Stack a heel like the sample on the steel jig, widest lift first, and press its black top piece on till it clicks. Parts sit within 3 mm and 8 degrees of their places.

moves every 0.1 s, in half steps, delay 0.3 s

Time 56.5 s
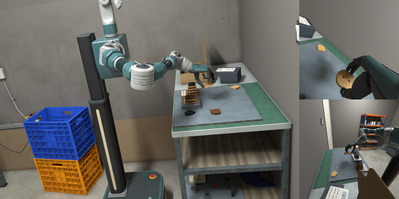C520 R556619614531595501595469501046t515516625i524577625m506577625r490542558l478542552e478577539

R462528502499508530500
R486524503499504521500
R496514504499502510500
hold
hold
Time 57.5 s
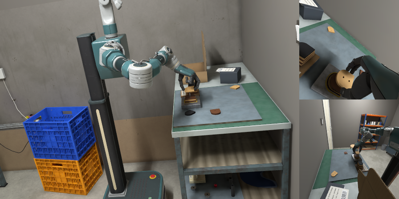C520 R534623614500600500599500490046t515516625i524577626m506577625r490542558l478542552e478575538

R499508501
R497510503
R497510503
R497510503
R499510501
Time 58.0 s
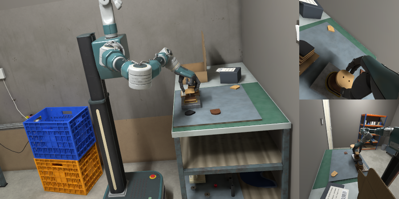C520 R534625613500600500599500490046t515516625i524577625m506577625r490542558l478542552e477576538

R499510501e497498500
R499508501e497498500
R499508501e496500499
R497510503
R497510503
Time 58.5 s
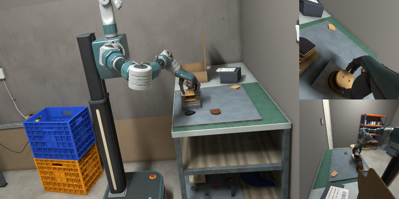C520 R534628613500600500599500490046t516516625i524577626m506577625r490542558l478542552e477577538

R499510501
R499508501
R499508501
hold
hold
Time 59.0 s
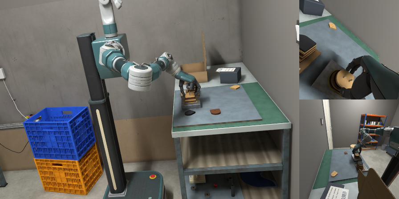C520 R534631613500600500599500490046t516516625i524577626m506577625r490542558l478542552e477578538

Rm500496499
Rt500503500i499498500m500498500
Rt500499500i500501500m500501500
hold
Rt500498500i500502500m500502500
Rt500498500i500502500m500502500
Rt500497500i500504500m500504500
Rt500496500i500504500m500504500r500499503l500498502
Rr500497503l500499503
Rr500499506l500500504
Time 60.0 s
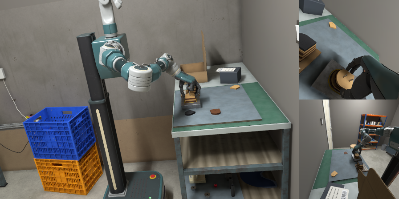C520 R534632613500600500599500490050t515514625i524579626m506579625r490542558l478542552e477578538

Rl500500503
R499488504l500500503
R499472504r500500502
R501454499499504496500r500500502
R504438490500510492500t500499500i500501500m500501500l500500501
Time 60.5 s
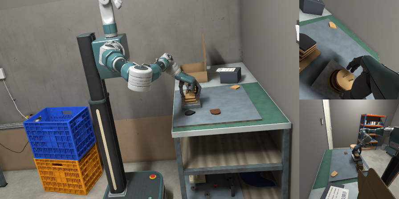C520 R534632613500600500599500490058t515510625i524583626m506583625r490540563l478541556e477578538

R514442474501524484500l501499502
R528462454502540475500i500501500m500502500
R537484441504552467500t500498500i500502500m500502500e490502496
R540502436505560466500t500499500
R542514437508562472500t500498500m500501500
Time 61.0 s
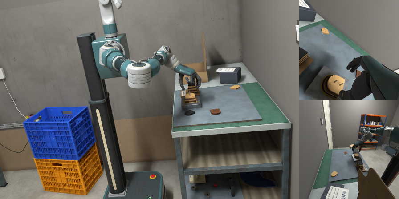C520 R536620610507600500598493480059t515510625i524584626m506584625r490540566l478540559e476575537

R540524441511562480500m500501500
R542530443513562490500
R542536446514562497500
R540544450517562505500e533518524
R536550454519560515500
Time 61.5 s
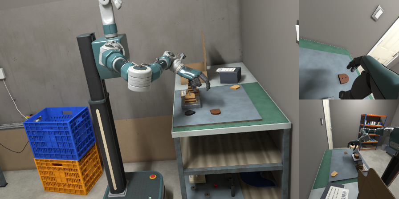C520 R548621592531595495568474432063t515508625i524586626m506586625r490540566l479540560e477579538

R529550464517558525500
R521552476517554531500
R513542487515542528500e539516538
R504528496507528521500e534494528
R500514500503514514500e521488515
